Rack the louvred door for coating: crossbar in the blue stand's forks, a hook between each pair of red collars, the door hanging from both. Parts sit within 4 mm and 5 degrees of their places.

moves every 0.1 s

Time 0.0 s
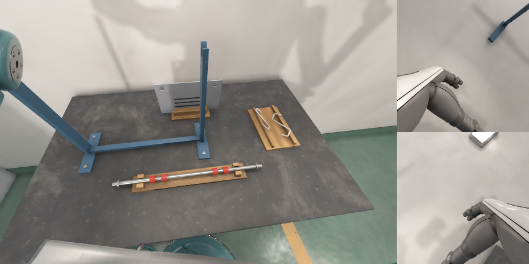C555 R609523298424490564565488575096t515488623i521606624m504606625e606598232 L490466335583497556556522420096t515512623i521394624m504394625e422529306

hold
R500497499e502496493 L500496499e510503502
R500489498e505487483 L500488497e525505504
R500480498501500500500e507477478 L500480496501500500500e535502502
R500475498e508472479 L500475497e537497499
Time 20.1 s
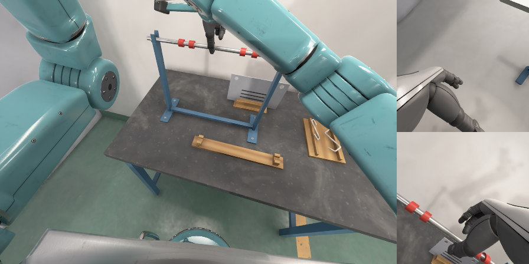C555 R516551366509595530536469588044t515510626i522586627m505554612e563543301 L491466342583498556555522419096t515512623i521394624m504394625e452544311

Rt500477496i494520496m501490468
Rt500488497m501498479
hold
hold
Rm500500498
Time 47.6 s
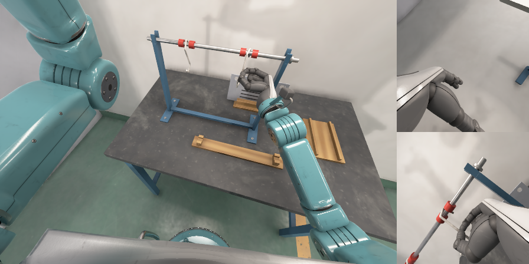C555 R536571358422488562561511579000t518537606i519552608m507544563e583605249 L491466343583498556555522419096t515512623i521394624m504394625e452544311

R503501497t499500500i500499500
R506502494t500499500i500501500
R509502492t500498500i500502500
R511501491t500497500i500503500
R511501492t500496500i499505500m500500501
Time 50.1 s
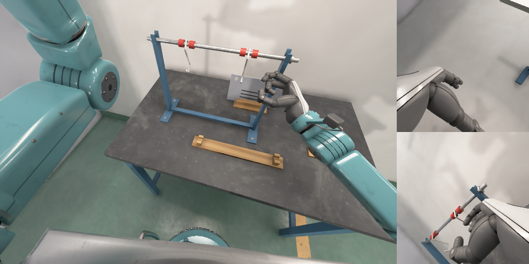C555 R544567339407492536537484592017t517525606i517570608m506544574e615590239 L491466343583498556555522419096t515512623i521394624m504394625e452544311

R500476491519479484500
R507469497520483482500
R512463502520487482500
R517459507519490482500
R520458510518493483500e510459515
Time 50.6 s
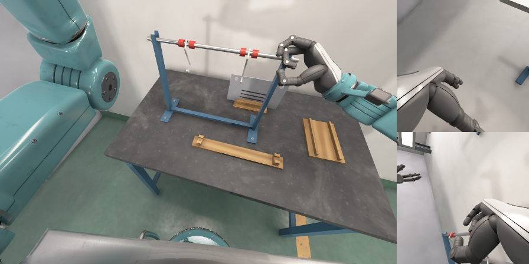C555 R550549337402519508496443582017t517525606i517570608m506544574e631561251 L491466343583498556555522420096t515512623i521394624m504394625e452544311

R521459511517496484500e505469513
R519462511515497486500
R515470510511498490500
R510480507508499494500
R505490504504500497500
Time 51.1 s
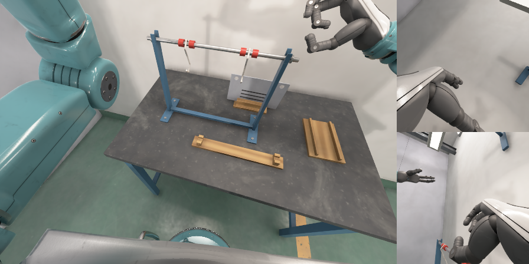C555 R558534342407535510480429568017t517525606i517570608m506544574e632548257 L491466342583498556555522420096t515512623i521394624m504394625e452544311

hold
hold
R500500500
hold
B501496507
B503488519
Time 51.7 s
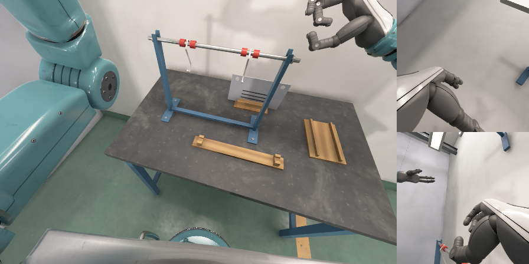C555 R558533342407536510480429568017t517525606i517570608m506544574e632548256 L491466342583497556555522420096t515512623i521394624m504394625e453544311

B506479532
B508472544
B510466554
B512460562
B514456568
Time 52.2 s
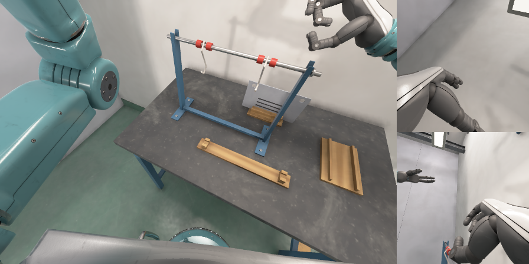C555 R558533342407536510480429568017t517525606i517570608m506544574e631548253 L491466342583498556555522419096t515512623i521394624m504394625e453544312

B514455572
B514455573
B514455572
B514457568
B512461561
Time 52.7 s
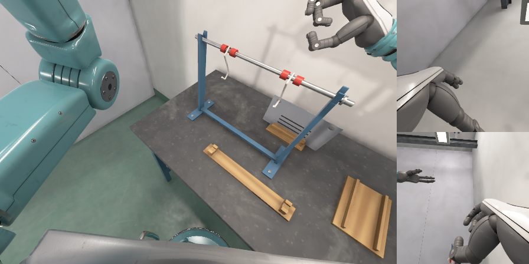C555 R558533342407535510480429568017t517525606i517570608m506544574e630548254 L491466342583498556555522419096t515512623i521394624m504394625e452544312

B510467553
B508474543
B506481531
B503488518
hold
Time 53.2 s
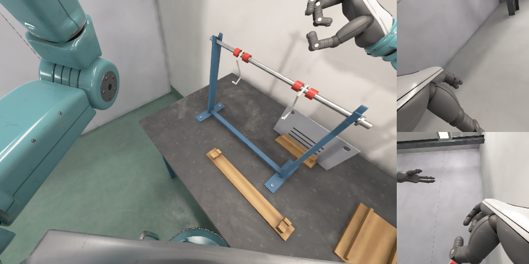C555 R558533342407535510480429568017t517525606i517570608m506544574e631548257 L491466342583498556555522419096t515512623i521394624m504394625e452544311

hold
hold
hold
hold
hold
hold
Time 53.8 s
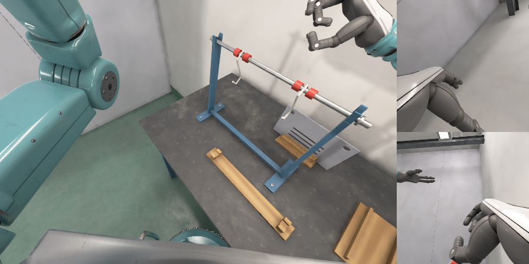C555 R558533342407535510480429568017t517525606i517570608m506544574e632548257 L491466342583498556555522420096t515512623i521394624m504394625e452544311

Ri500500501
Rt500496506i500505508m500500507
Rt501486515i501517516m499505525
Rt501474517i504529516m499529545
Rt499469511i504528508m501552543
Rt498476503i505514502m501553526
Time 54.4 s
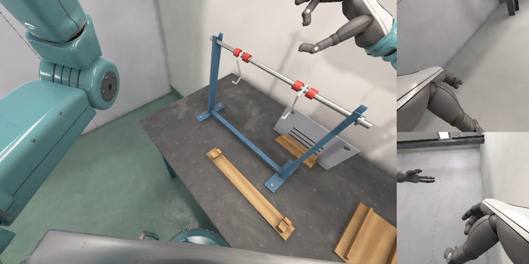C555 R558533342407535510480429568067t518501624i520599626m506566618e632548257 L491466342583498556555522420096t515512623i521394624m504394625e452544311

Rt497487499i504507499m501537508
Rm500519500
hold
R501501500501499499500t500503501i501496501m500495500
R504506500503498496500t500509502i500491501m500489500
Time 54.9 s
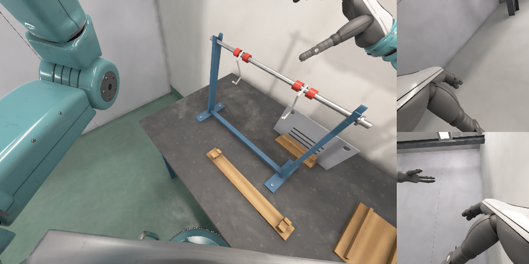C555 R558533342407536510480429567096t515489623i524603625m506604625e632548257 L491466342583498556555522420096t515512623i521394624m504394625e452544311

R508511500505495493500t500514501i500489500m500488500
R513518500508492489500t500513501m500489500
R517523499511490485500t500509500m500488500
R519527498513489482500t500509500i500496499m500488500
R519529497515488481500t500509500i500490500m500488500
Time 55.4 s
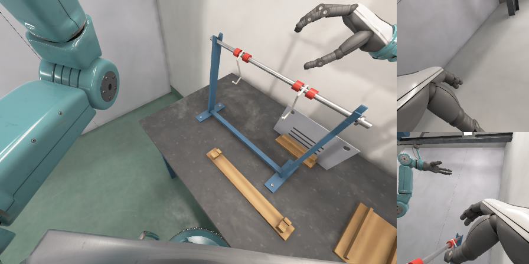C555 R566544342416555505455426550068t515505625i523591625m506585626e630548261 L491466342583498556555522420096t515512623i521394624m504394625e452544311

R519530497515487481500t500509500i500488500m500488500
R519531496515487481500t500508500i500489500m500488500
R518531494516488481500t500508500i500489500m500494500
R517531492517487482500t500509500i500489500m500495500
R517531490517487483500t500509500i500495500
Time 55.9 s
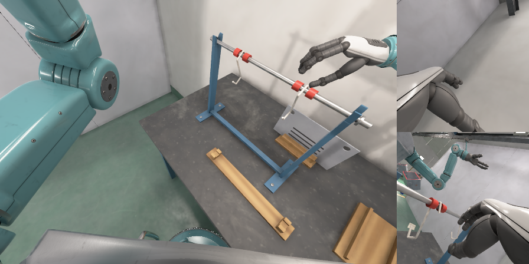C555 R577562339438578508423438514039t515518625i523573626m506571626e627548265 L491466342583498556555522420096t515512623i521394624m504394625e452544311

R518531489516486483500t500504500i500496500
R520530488515485483500t500502499m500499499
R523528487514484484500t500502500
R526527486512483485500t500502500
R528525485511482485500
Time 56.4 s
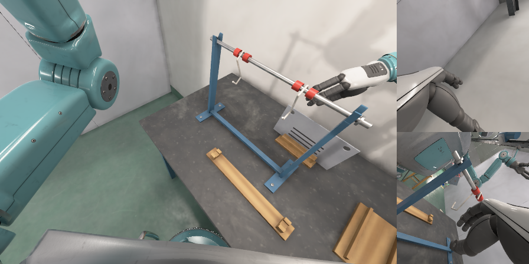C555 R589578333459590517410464476030t515524625i523569626m506569625e628548264 L491466342583498556555522419096t515512623i521394624m504394625e452544311

R529524485510481486500m500501501
R529523485509481486500
R529521486507482487500
R526517487506484488500
R520512490504488491500
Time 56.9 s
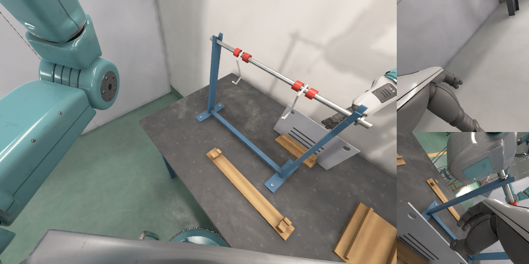C555 R605590325475594521418491443030t516524625i523569626m506570626e629547263 L491466342583498556555522419096t515512623i521394624m504394625e452544311

R513508494502492494500
R506504498
hold
R499500500500500500500
hold
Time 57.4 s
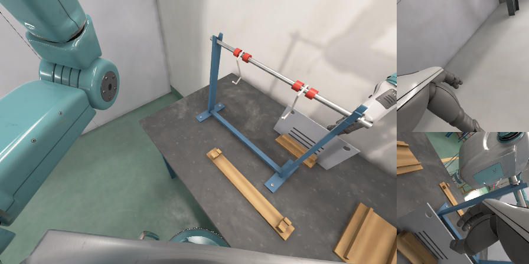C555 R609592324478595522422497437030t515524625i523569626m506570626e629547263 L491466342583498556555522420096t515512623i521394624m504394625e452544311

R499502501t500501500i500499500m500499500
R498510502
R496519504
R495525507
R495527508
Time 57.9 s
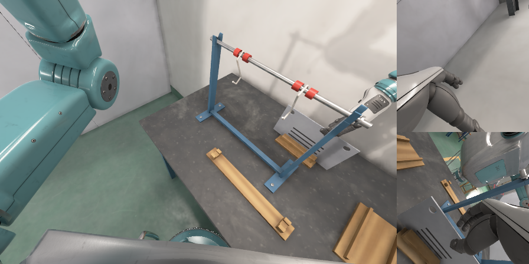C555 R607598325478595522422497437028t516525625i523568626m506569626e627550265 L491466342583498556555522420096t515512623i521394624m504394625e452544311

R494529508
R495527508
R496524506
R497519505501500500500
R498515504
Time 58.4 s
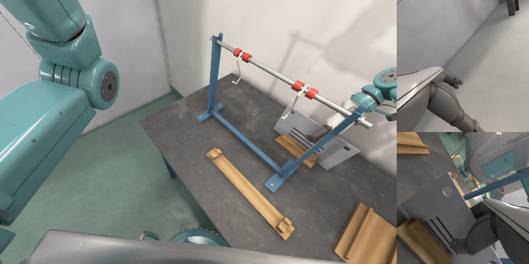C555 R605613329478595522423497437028t516525625i523568626m506569626e623555269 L491466342583498556555522420096t515512623i521394624m504394625e452544311

R499511503
R499505502
hold
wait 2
R500500500
hold
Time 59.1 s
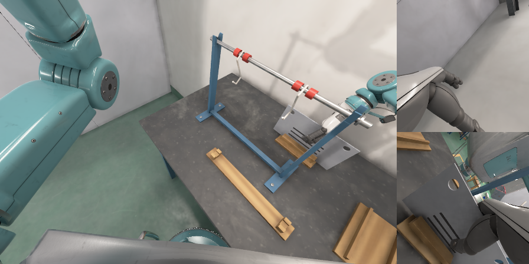C555 R604615330478595522422497437028t516525625i523568626m506569626e621556270 L491466342583498556555522420096t515512623i521394624m504394625e452544311

R499500499
hold
hold
Rt499503500i500498500m500498500
Rt499506500i500494500m500494500
Rt500506500
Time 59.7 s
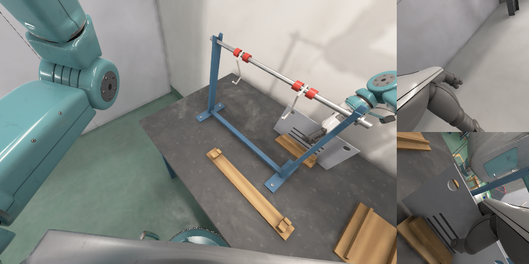C555 R604615330478595522422497437024t515527625i523566626m506567626e622556270 L491466342583498556555522419096t515512623i521394624m504394625e452544311

Rt500506500i500494500m500494500
Rt500506500i500494500m500494500
Rt500506500i500494500m500494500
Rt500506499i500494499m500494499
Rt500506499i500494499m500494499
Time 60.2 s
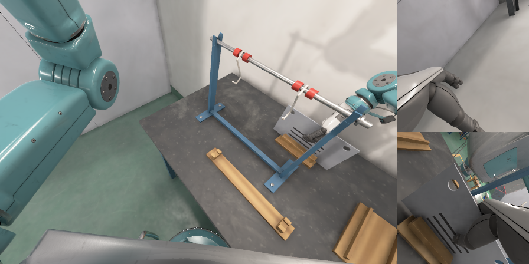C555 R604615330478595522422497437008t515536625i523558626m506558626e622556270 L491466342583498556555522420096t515512623i521394624m504394625e452544311

Rt500506500i500494500m500494500
Rt500504500
Rt500502499i500499499m500500499
Rt501513494i498495497m500495496
Rt503523489i497490495m499491494
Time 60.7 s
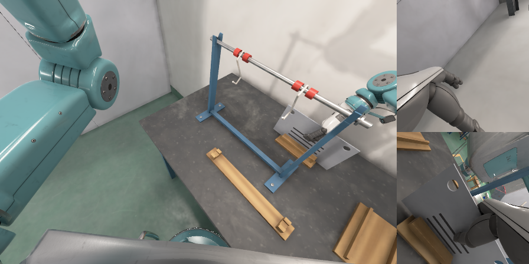C555 R604615330478595522422497437000t515539625i524554626m506554625e622556270 L491466342583498556555522420096t515512623i521394624m504394625e452544311

Rt503527487i497487494m499488493
hold
Rm499487493
hold
Rm500488494
